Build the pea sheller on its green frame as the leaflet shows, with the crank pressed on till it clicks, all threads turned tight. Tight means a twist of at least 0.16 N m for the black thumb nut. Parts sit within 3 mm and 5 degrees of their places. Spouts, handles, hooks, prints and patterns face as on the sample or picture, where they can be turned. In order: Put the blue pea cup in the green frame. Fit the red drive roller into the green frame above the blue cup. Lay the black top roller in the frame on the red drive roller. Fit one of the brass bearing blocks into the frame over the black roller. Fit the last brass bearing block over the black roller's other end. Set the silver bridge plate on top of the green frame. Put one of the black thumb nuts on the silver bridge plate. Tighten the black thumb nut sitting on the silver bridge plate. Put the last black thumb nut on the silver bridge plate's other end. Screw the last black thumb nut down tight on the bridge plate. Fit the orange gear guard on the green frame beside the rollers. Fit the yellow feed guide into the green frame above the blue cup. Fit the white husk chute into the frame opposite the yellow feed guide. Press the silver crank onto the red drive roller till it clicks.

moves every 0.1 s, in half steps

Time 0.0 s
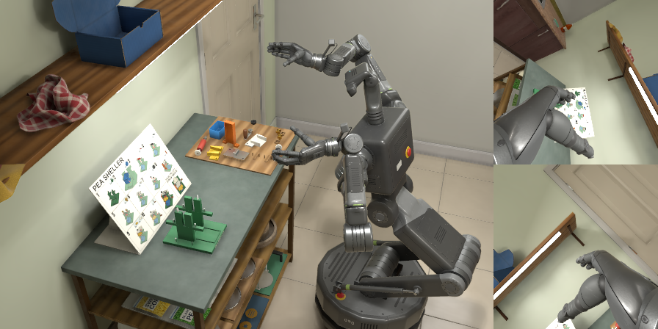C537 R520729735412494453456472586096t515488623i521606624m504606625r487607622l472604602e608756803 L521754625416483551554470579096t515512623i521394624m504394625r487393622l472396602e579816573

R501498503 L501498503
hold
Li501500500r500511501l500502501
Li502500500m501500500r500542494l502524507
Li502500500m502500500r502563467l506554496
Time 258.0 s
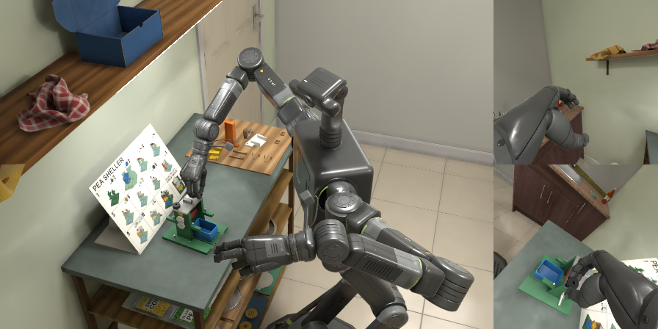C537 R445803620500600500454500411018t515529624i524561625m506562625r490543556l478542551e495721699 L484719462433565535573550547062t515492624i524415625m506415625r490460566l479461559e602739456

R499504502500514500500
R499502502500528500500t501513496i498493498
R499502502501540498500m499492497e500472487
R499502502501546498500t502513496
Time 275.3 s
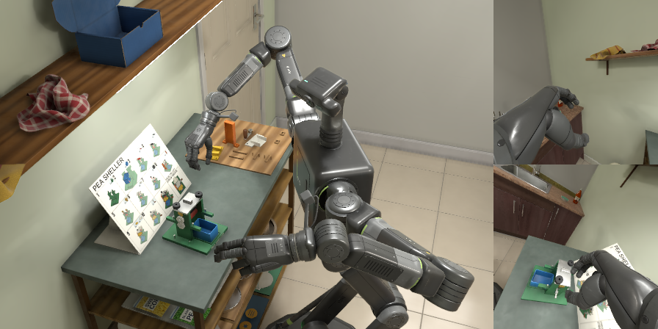C537 R450780631502598482432488427034t515523625i524571625m506572626r490540566l478540559e520703701 L484719462433565535573550547062t515492624i524415625m506415625r490460566l479461559e602739456

R518494523492486497500e532608561
R513500517494484498500e520618553
R509506510496484499500e505624542
R505510504501482498500e489624528
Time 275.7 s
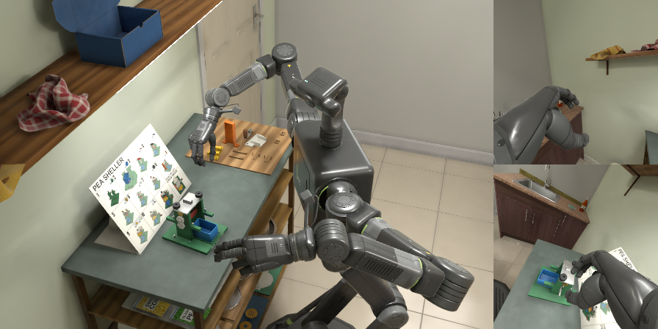C537 R453779635505597478439485422034t515523625i524571625m506572626r490540566l478540559e524726712 L484719462433565535573550547062t515492624i524415625m506415625r490460566l479461559e601739456

R499514496503482499500e474622514
R494514487506482500500e463622504
R488512479508484503500e452610492
R483508475509484503500e443594481
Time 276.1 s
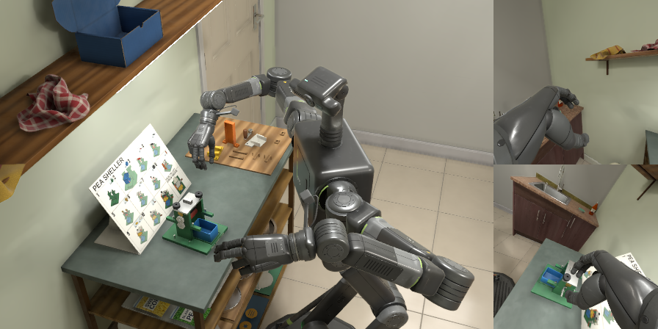C537 R453782633507598481450487414034t515523625i524571625m506572626r490540566l478540559e518749713 L484719462433565535573550547062t515492624i524415625m506415625r490460566l479461559e602739456

R480506470511484504500e436584472
R479500468513488506500e436574466
R477498467513490506500e435558461
R477494467513490506500e438544460
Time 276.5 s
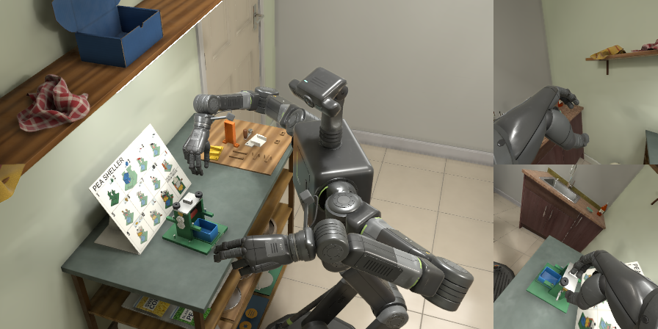C537 R449783627505599490458493409034t515523625i524571625m506572626r490540566l478540559e505764707 L484719462433565535573550547062t515492624i524415625m506415625r490460566l479461559e602739456

R480492470513492506500e443532462
R482490473513494506500e449524464
R484492478509496505500e460518470
R487490483507498504500e467508474
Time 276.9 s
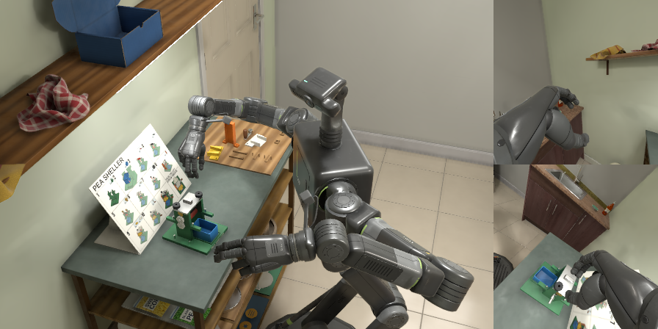C537 R446781623502600497462498407034t515523625i524571625m506572626r490540566l478540559e494769700 L484719462433565535573550547062t515492624i524415625m506415625r490460566l479461559e602739456

R493494489505498504500e480506485
R495496496
hold
hold
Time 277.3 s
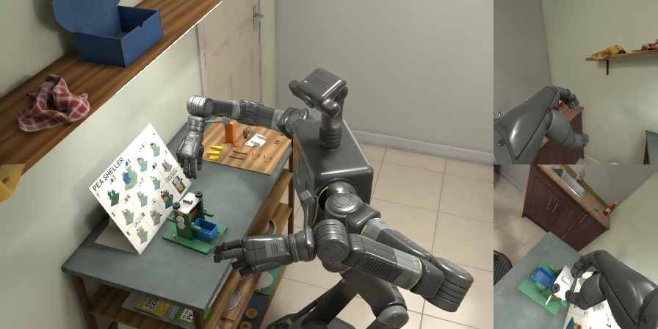C537 R445780621500600500463500407034t515523625i524571625m506572626r490540566l478540559e491770697 L484719462433565535573550547062t515492624i524415625m506415625r490460566l479461559e601739456

hold
R500512500
R501524498
R501538498
R500542500498500499500
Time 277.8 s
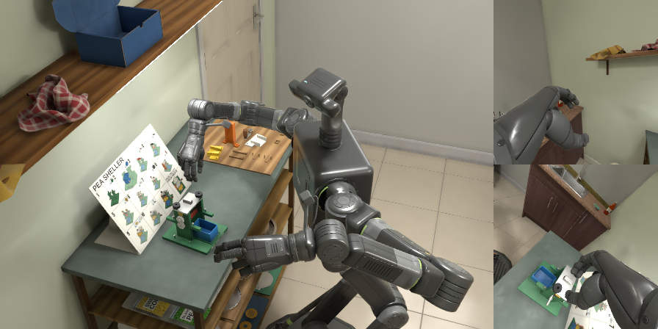C537 R445783620500600500463500407034t515523625i524571625m506572626r490540566l478540559e493771698 L484719462433565535573550547062t515492624i524415625m506415625r490460566l479461559e601739456

R498546499
R498544499
R498542499
R499538502
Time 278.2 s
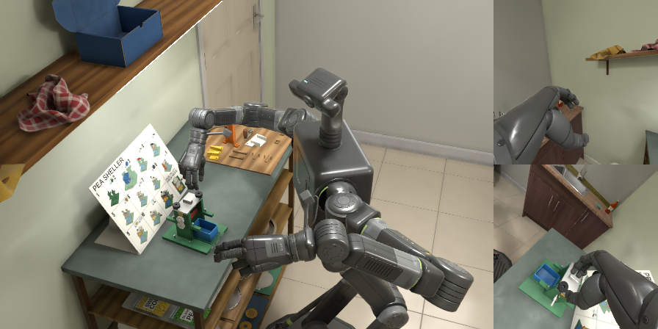C537 R445793620500600499463499407034t515523625i524571625m506572626r490540566l478540559e496774699 L484719462433565535573550547062t515492624i524415625m506415625r490460566l479461559e601739456

R497534501
R497530501
R497526501
R497522501
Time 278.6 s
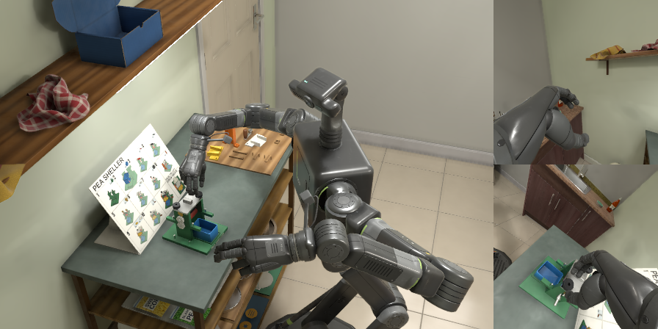C537 R445799620500600499463499407034t515523625i524571625m506572626r490540566l478540559e499775700 L484719462433565535573550547062t515492624i524415625m506415625r490460566l479461559e601739456

R498520499
R498518499t500499500
R498516499
R497512501
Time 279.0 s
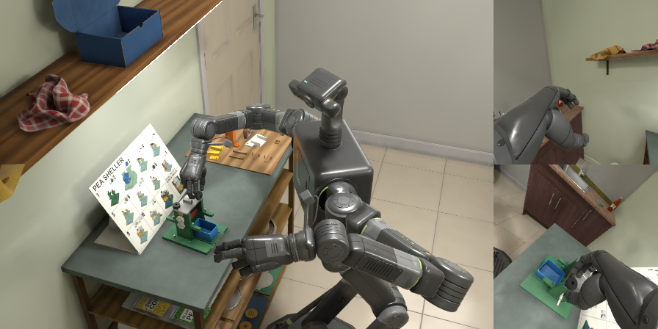C537 R445803620500600499463499407034t515522625i524571625m506572626r490540566l478540559e500776700 L484719462433565535573550547062t515492624i524415625m506415625r490460566l479461559e601739456

hold
hold
Rm500502500
Rt500506500i500496500m500495500
hold
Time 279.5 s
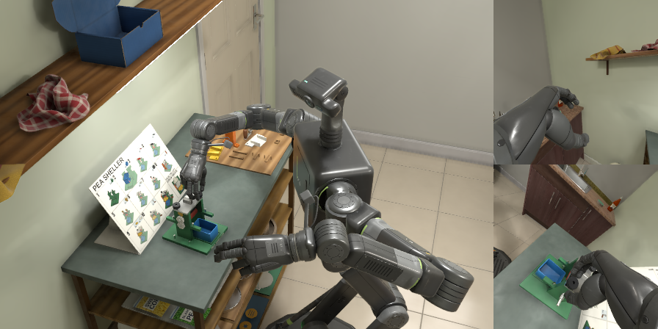C537 R445803620500600499463499407034t515522625i524571625m506570625r490540566l478540559e500776700 L484719462433565535573550547062t515492624i524415625m506415625r490460566l479461559e601739456

Rt500506500i500496500
Rt500505500i500496500m500495500
Rt500505500i500496500m500495500
Rt499500500i500495500m500495500
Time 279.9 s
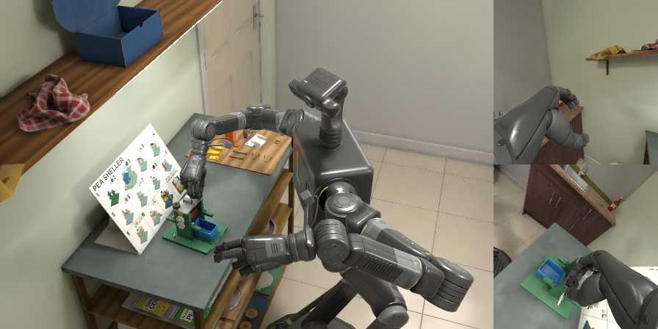C537 R445804620500600499463499407021t515529625i524565625m506564626r490540566l478540559e500776700 L484719462433565535573550547062t515492624i524415625m506415625r490460566l479461559e601739456

Ri500495500m500500499
Rt500506498i500499499m500498498
Rt501512497i499498499m500496498r500500498l501500498
R499500502r500500497
Rl501500497
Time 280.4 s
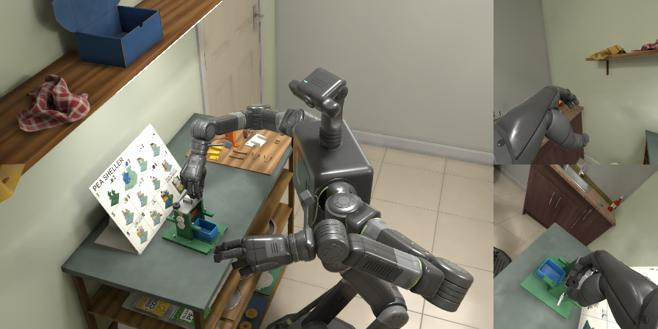C537 R445804620500600499463499407019t515530624i524564625m506563625r490540565l479540558e500776700 L484719462433565535573550547062t515492624i524415625m506415625r490460566l479461559e601739456

Rt501509498i500496499r500500497
Rr500500497l500500498
Rl500500498
Rr500500497l500500498
hold
Ri499497499r500501497l500501498
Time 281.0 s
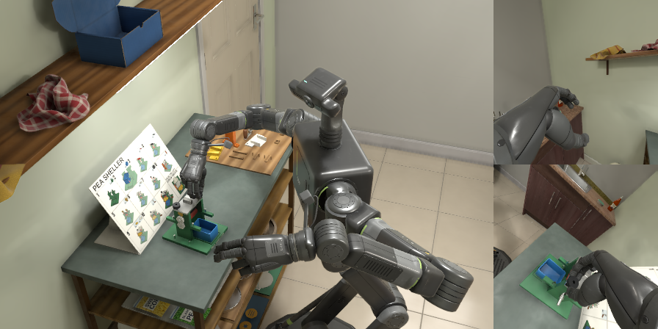C537 R445804620500600499463499407019t515530625i524564625m506563625r491540559l479540554e500776700 L484719462433565535573550547062t515492624i524415625m506415625r490460566l479461559e601739456

hold
R499500497
Rr499501499l500501499
hold
Rt502511497i499496499m500495499r499501499l500501499
Rt502512497m500495498r500501499
Rt502514496i499495499m500494498
Rt502516495i499494498m500493497r500501499
R500500500500504500500
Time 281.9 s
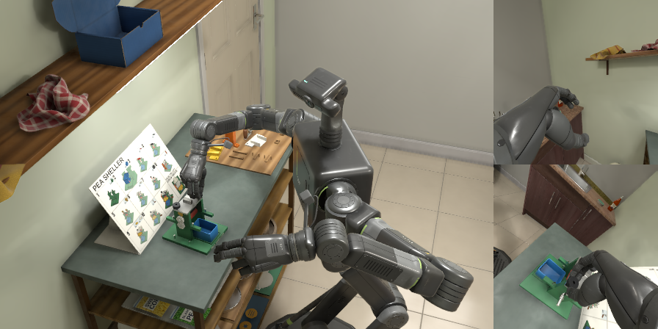C537 R445804620500600499463499407018t515530625i523563625m506563625r490542556l478542551e500777700 L484719462433565535573550547062t515492624i524415625m506415625r490460566l479461559e601739456

R500500500500516500500
R500500500500532500500
R499500497501560498500
R501500498501584498500
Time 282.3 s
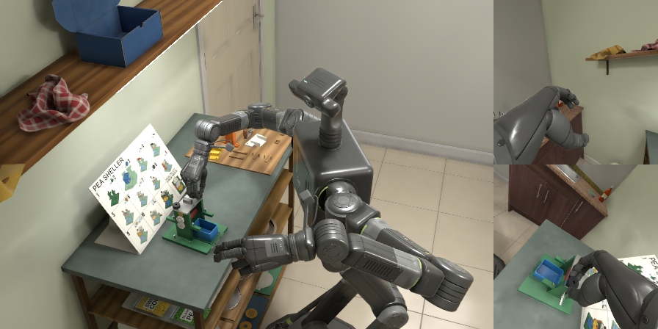C537 R445804620500600500451500413018t515530624i523563625m507563625r490543556l478542551e501776701 L484719462433565535573550547062t515492624i524415625m506415625r490460566l479461559e601739456

R501500498500602500500
R499500497500612500500
R498500499500616500500
R498500499500612500500
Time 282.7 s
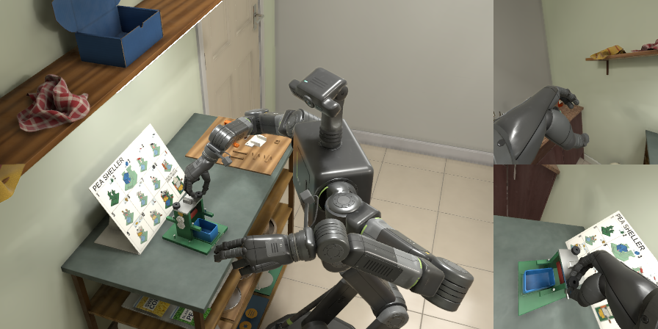C537 R446804620500600500404500473018t514531624i523564625m507563625r490543556l478542551e497782696 L484719462433565535573550547062t515492624i524415625m506415625r490460566l479461559e601739456

R498498499500592500500
R499498497500570500500e451524439
R499500497500556500500t504514496m499492497e451484464
R499498497501550498500e438426490
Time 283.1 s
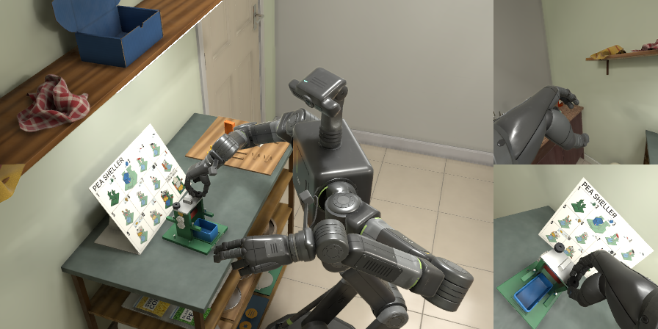C537 R446804620500600499403500525018t514531624i523564625m506564625r490543556l478542551e488787685 L484719462433565535573550547062t515492624i524415625m506415625r490460566l479461559e602739456

R499500497501550498500e430384502
R498500499501552498500e430364495
R498500499501554498500e439374481
R498498499501556498500t504513497m500493498e446388471
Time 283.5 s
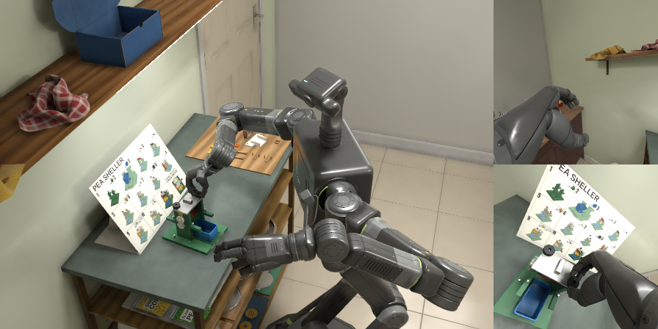C537 R446804620500600499417500556018t515531624i523564625m506563625r490543556l478542551e475764684 L484719462433565535573550547062t515492624i524415625m506415625r490460566l479461559e602739456

R498498499501552498500t501506498i500497499m500497499e457410464
R497500501500544500500t499500500i500499500m500501500e469434466
R497500501500520500500t499499500i500501500e485450482
R499500502500488500500t500498500i500502500m500501500
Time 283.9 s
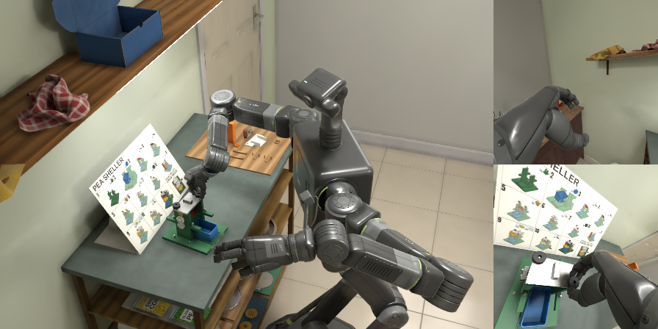C537 R445804620499600499435500576020t514530624i524565625m506565625r490543556l478542551e468750678 L484719462433565535573550547062t515492624i524415625m506415625r490460566l479461559e602739456

R499500502501452498500t501498500i500502500m500502500e522478535
R499500504500422500500t501498500i500502500
R499500504498400499500m500502500
R499500502498390499500i500499500m500502500e585488592
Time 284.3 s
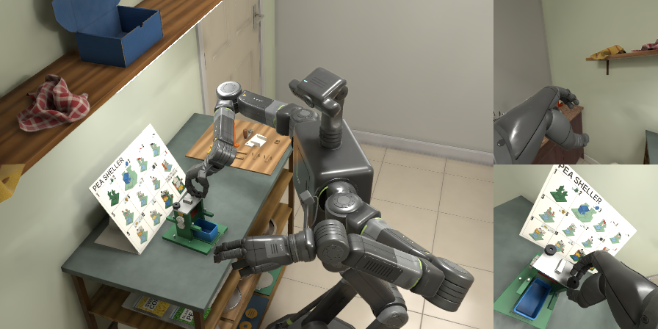C537 R446804620500600499408500540025t514528624i524568625m506567625r490543556l478542551e476747688 L484719462433565535573550547062t515492624i524415625m506415625r490460566l479461559e602739456

R499500502500384500500t500498500r500499502l500499501
R499498502499382502500i500499500r500499504l500498503
R499498504497390501500i500501500m501500500l501497504
R497498503497402501500r500499506l501499505
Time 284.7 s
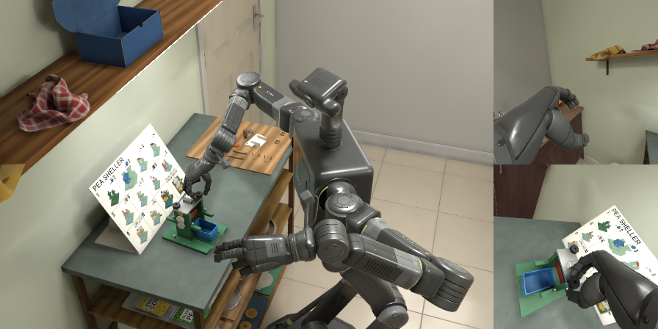C537 R446804620501600500407501464026t514526624i524567625m506568625r490541559l478540554e494746703 L484719462433565535573550547062t515492624i524415625m506415625r490460566l479461559e602739456

R495500503497412501500
R496500501498416499500r500499505l500500503
R496500501498418499500r500500502e503492503
R496498501499418502500t501500500r500500502l500500502
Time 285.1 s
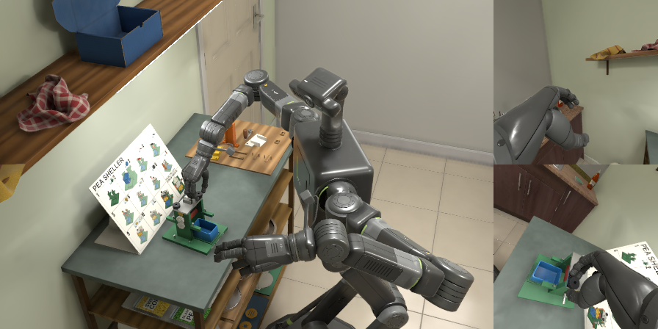C537 R446804620501600500436500423027t514526624i524568625m506567625r490540565l478539558e499745706 L484719462433565535573550547062t515492624i524415625m506415625r490460566l479461559e602739456

R496500501499416502500
R497500501500414500500
R498500499500408500500e456524473
R498500499500396500500
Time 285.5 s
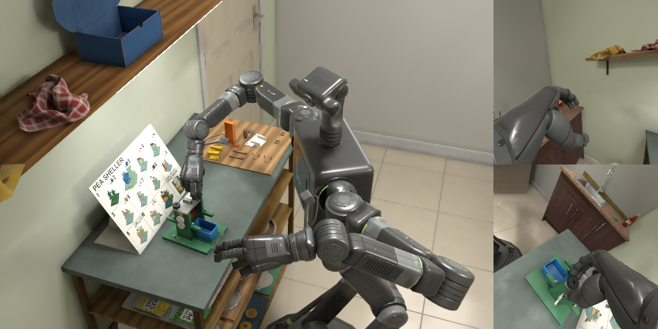C537 R445804620500600500487500401027t515526624i524568625m507567625r490540566l478539560e493746703 L484719462433565535573550547062t515492624i524415625m506415625r490460566l479461559e602739456

R498502499500388500500
R498498499500382500500e421508433
R498500499500382500500
R498498499500382500500e427494423
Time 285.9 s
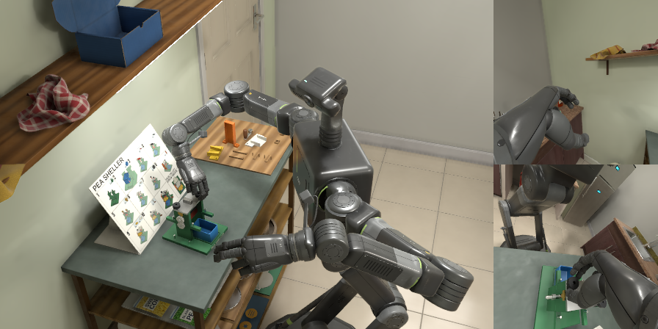C537 R445804620500600499565500424027t515526624i524568625m507568625r490540566l478539560e479750691 L484719462433565535573550547062t515492624i524415625m506415625r490460566l479461559e602739456

R498500499500382500500e434488421
R497500501501382503500
R497498501501384503500e450484424
R499500502502390501500e461464434
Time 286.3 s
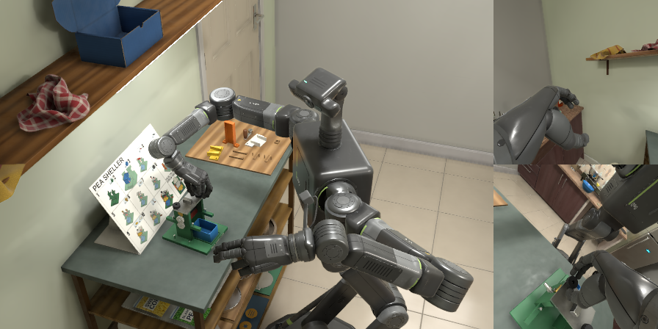C537 R445804620500600498600500494027t515526624i524568625m507568625r490540566l478539560e467748676 L483719462433565535573550547062t515492624i524415625m506415625r490460566l479461559e602739456

R499498502502406501500t500504500i500496500m500496500e472452446
R499498502502430501500t500505499i500499500m500498500e485456463
R499500504502462501500t500501500e491464476
R499502504502500501500t500501500i500499500m500499500
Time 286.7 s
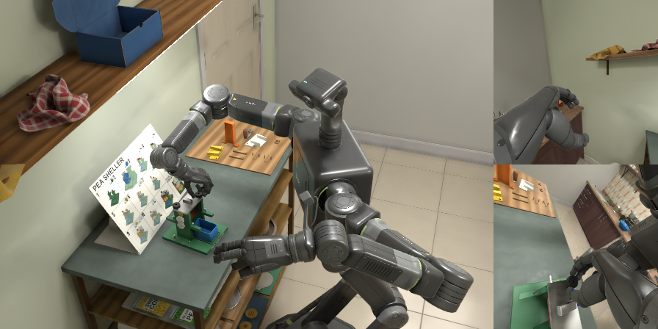C537 R445804620500600499591500542022t515529624i524566625m507565625r490540566l478539560e463740668 L484719462433565535573550547062t515492624i524415625m506415625r490460566l479461559e601740456

R499498504500538500500t500505499i499497499m500497499r500500499l501500499e506492513
R499500504500572500500t500506499r500500497l501500497
R499500504500596500500i500497499e526504549
R501500503500610500500t502507499i500496500m500497499r500500497l500500497
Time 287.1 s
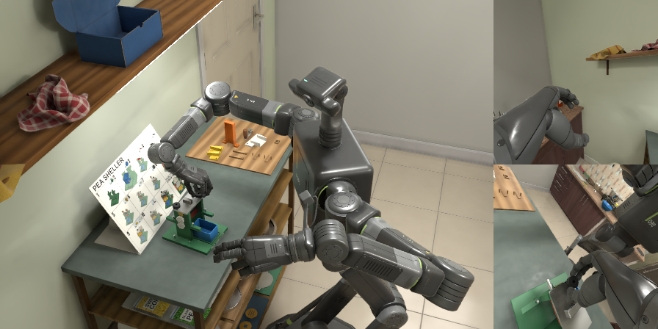C537 R445804620500600500600500503020t514530624i523565625m507564625r490540564l479540557e466739673 L483719462433565535573550547062t515492624i524415625m506415625r490460566l479461559e602739456

R501498503498616499500t502508498m499496499r500500497l500500498
R501498503498616499500t503509497i499496499l500500498
R501500503498616499500r500500497l501501498
R501500503500618500500t503510498i499495499m500496499l501501498e572502579
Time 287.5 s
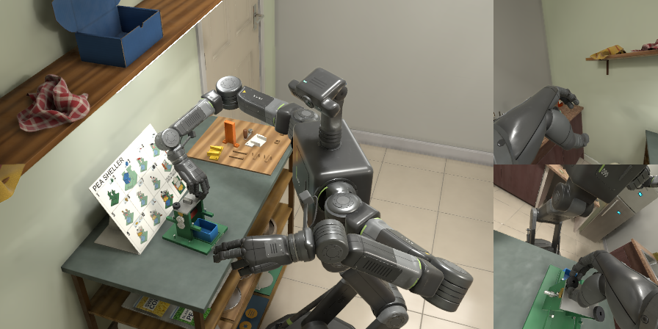C537 R445804620500600500573500432019t514530624i524564625m506563625r490540560l479540555e476742688 L483719462433565535573550547062t515492624i524415625m506415625r490460566l479461559e601739456

R502498501500618500500t503511498m500495499r500501497l500501498
R502498501500618500500t503514496i499494498m500495498l500500498
R502500501497610501500t503511497i499495498m500496498r500501498l500501498e576496557
R502500501497600501500t503508498i499497499m500497499
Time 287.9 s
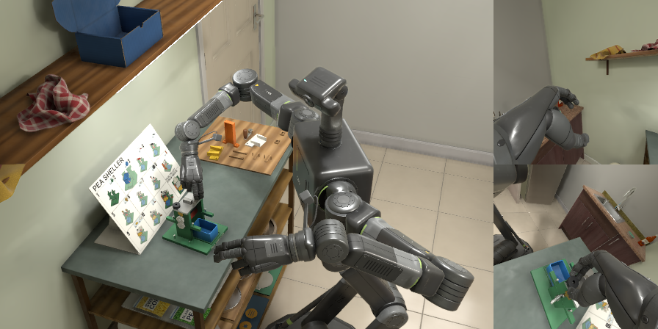C537 R445804620500600500503500400018t514531624i524564625m506563625r490541557l479541552e491741701 L484719462433565535573550547062t515492624i524415625m506415625r490460566l479461559e602739456

R503500499500588500500t503506499m500498500r499501499
R501500498500582500500r499501500
R501500498500578500500t503505499l500500501e520490509
R501500498500576500500t503505499i500497500m500498499r500500502l500499502
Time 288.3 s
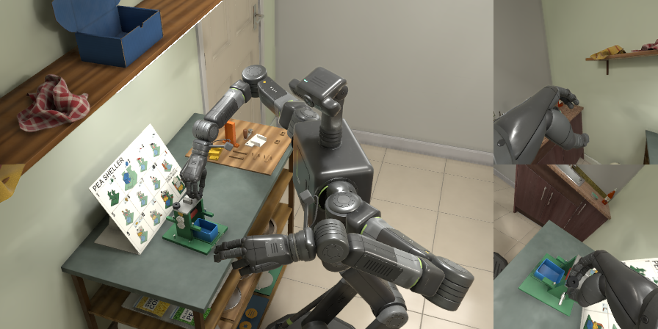C537 R445804620501600499449500414019t514530624i523564625m506563625r490542557l478542552e498740705 L484719462433565535573550547062t515492624i524415625m506415625r490460566l479461559e602739456

R501500498502578501500t503503499i500498500m500499499r500500503l500499503
R501500498502580501500i500499500r500499503
R501500498500582500500t502502500r500499503l501499502e470494482
R499500497500590500500t503503500l501499502
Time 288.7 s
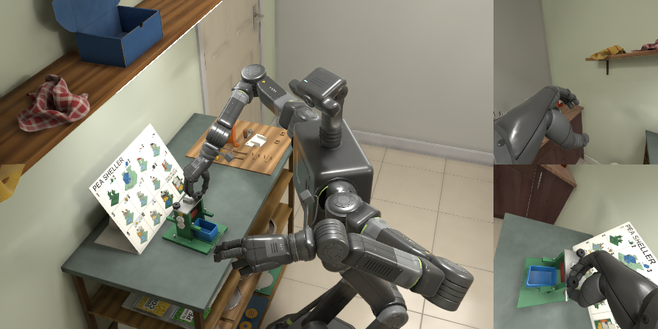C537 R446804620501600499412500452020t514530624i524565626m506564625r490541561l478540555e496739704 L484719462433565535573550547062t515492624i524415625m506415625r490460566l479461559e602739456

R499500497502602501500t503505499i499497499m500497499
R499500497502610501500r500500499l501500500e407482426
R499498497502614501500t503503499m500498499l500500499
R497498497502614501500i500497499r500500499e404486396
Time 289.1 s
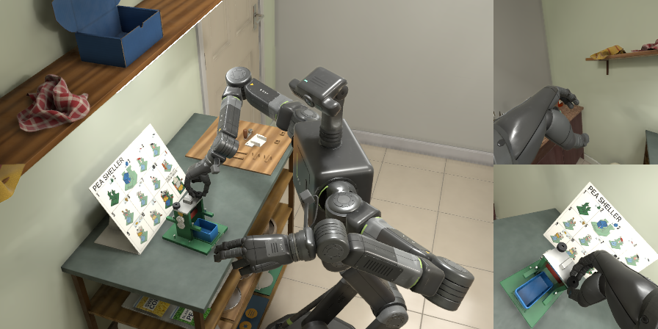C537 R446804620501600498402501522019t515530624i523565625m506564625r490541561l479540555e480737692 L484719462433565535573550547062t515492624i524415625m506415625r490460566l479461559e602739456

R497498497503608499500t503505499i500496499m500497499
R498498499503590499500t501503500i500499500m500499500
R498498499503566499500t500501500i500501500m500501500e462498443
R498498499502538501500t500499500i499502500m500501500
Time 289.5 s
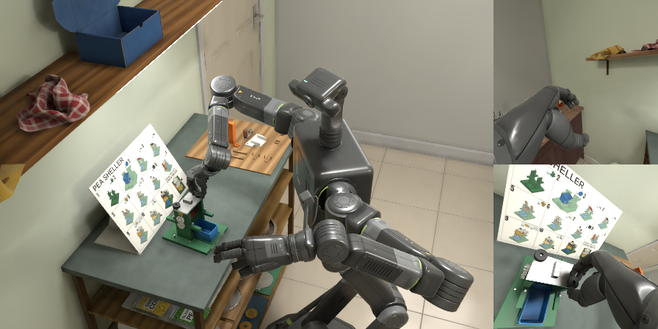C537 R446804620500600498433501574020t514530624i524565625m506565625r490541561l478540555e469737677 L484719462433565535573550547062t515492624i524415625m506415625r490460566l479461559e602739456

R498498499502516501500t501498500i499502500m500502500e490486480
Rt501497500i500502500m500502500
hold
Ri500501500
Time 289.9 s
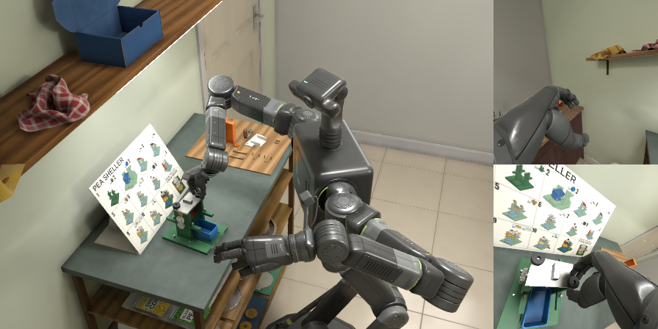C537 R445804619500600499439500579025t514527624i523568625m506567625r490541561l478540555e467735675 L484719462433565535573550547062t515492624i524415625m506415625r490460566l479461559e601739456

Rr500500501l500500501
Rr500500502l500500502
R499500504l501499503
R498500506t500499500r500500502
Ri501500500r500500502
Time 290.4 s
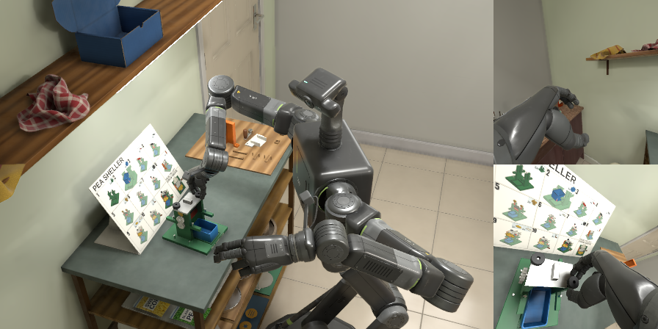C537 R445804620500600499439500579026t514527624i523568625m506567625r490541563l479539558e467735675 L484719462433565535573550547062t515492624i524415625m506415625r490460566l479461559e601739456

Rr500500502l500500502
Rt501500500r500500502
hold
R497500501500498500500
R499500502500484500500
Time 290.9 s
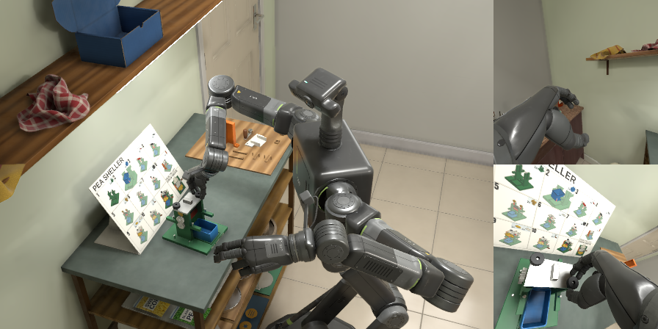C537 R445804620500600499438500579027t515526624i524568625m506567625r490541565l478539560e468735675 L484719462433565535573550547062t515492624i524415625m506415625r490460566l479461559e601739456

R499502502500464500500
R499500502500436500500
R499500504500412500500e551496568
R501500504500394500500
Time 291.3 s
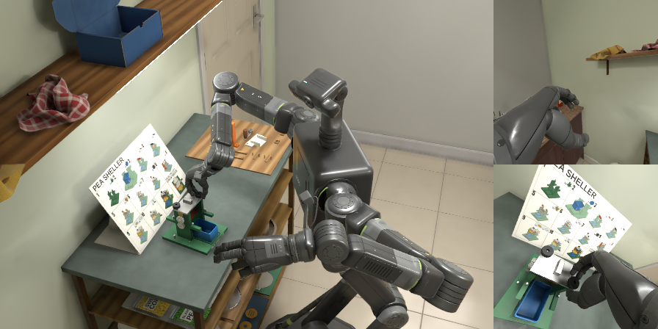C537 R445804620500600500413500550027t515526624i524568625m506567625r490541565l478539560e473735683 L483719462433565535573550547062t515492624i524415625m506415625r490460566l479461559e601739456

R501500504498388499500
R499500502498386499500
R497498501497388501500e593512576
R497498501499398502500
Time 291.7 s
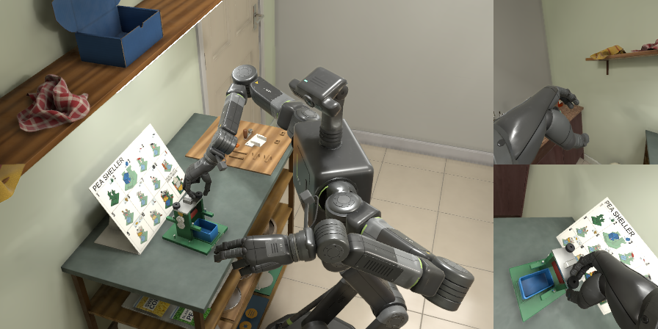C537 R446804620501600500401501485027t515526624i524568625m506567625r490541565l478539560e490737700 L484719462433565535573550547062t515492624i524415625m506415625r490460566l479461559e602739456

R497498501497408501500
R497500501498416499500
R496500501498420499500
R496500501497424501500
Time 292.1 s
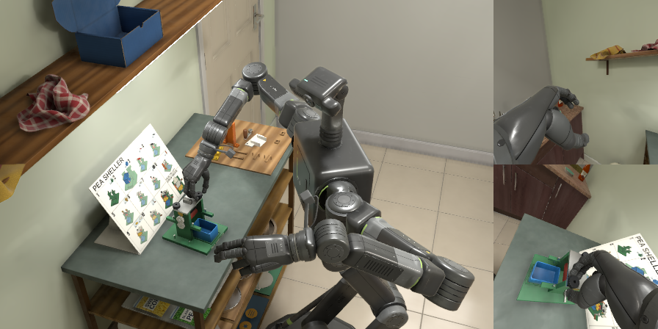C537 R446804620501600500432501427027t515526624i524568625m506567625r490541565l478539560e498738705 L484719462433565535573550547062t515492624i524415625m506415625r490460566l479461559e602739456

R495500503499424502500m501500500
R497500501499422502500m501501500
R498500499500418500500m501502501
R498502499500414500500
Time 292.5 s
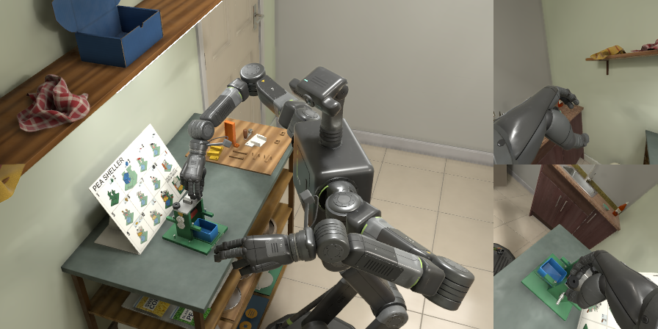C537 R446804621500600500477500403027t515526624i524568625m507567625r490541565l478539560e495738703 L484719462433565535573550547062t515492624i524415625m506415625r490460566l479461559e602739456

R498500499500402500500
R498500499500390500500
R498498499498382499500e421502433
R496500499498382499500
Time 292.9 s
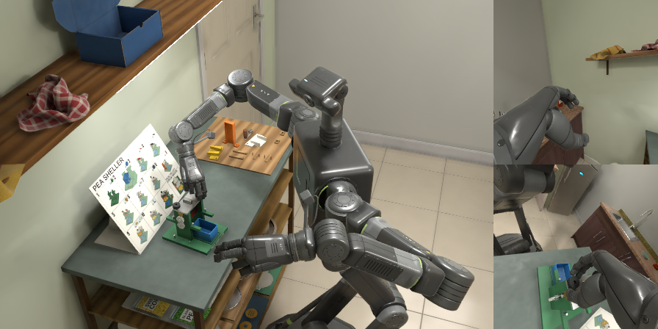C537 R445804620500600500546500411027t515526624i524568625m507568626r490541565l478539560e483740694 L484719462433565535573550547062t515492624i524415625m506415625r490460566l479461559e602739456

R498498499500382500500e424494418
R498500499502382501500
R497500501501382503500e443490419
R499500502501384503500
